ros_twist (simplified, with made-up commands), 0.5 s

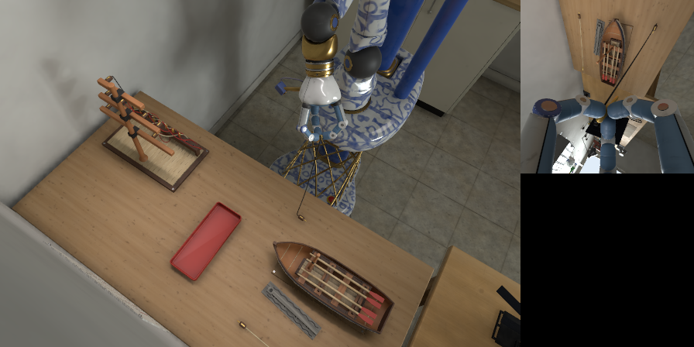R 476 48 448, 40 41 -82, -89 41 -23, 5, tips 0 -11 132, 8 5 132, -10 7 132. Base. Camera 964 155 1152, -42 -21 -88, -54 84 6

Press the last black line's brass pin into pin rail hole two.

twist: {linear: {x: -0.004, y: -0.184, z: 0.000}, angular: {x: 0.00, y: -0.01, z: -0.01}}
gripper: {position: 0.000}
thumb: {thumb_x: 0.000, thumb_y: 0.000, thumb_z: 0.000}
index: {index_x: 0.000, index_y: 0.000, index_z: 0.000}
middle: {middle_x: 0.000, middle_y: 0.000, middle_z: 0.000}
cmd_vel: {linear: {x: 0.000, y: 0.000}, angular: {z: 0.000}}
